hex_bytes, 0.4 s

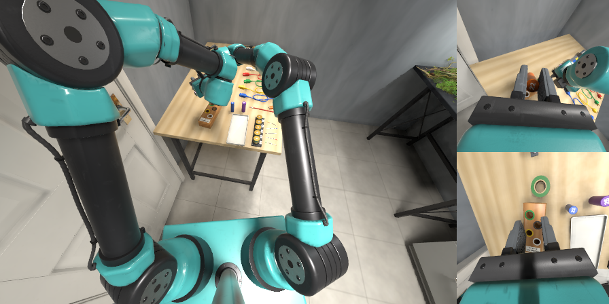R -57 522 783, -10 91 41, 97 18 -14, 30. L -127 379 600, -50 29 81, 81 -17 56, 21. Camera 1488, 0 84 55, 100 0 0

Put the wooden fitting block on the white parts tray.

76B73F9ED60E59190A18A82C7CD829800800800FFF
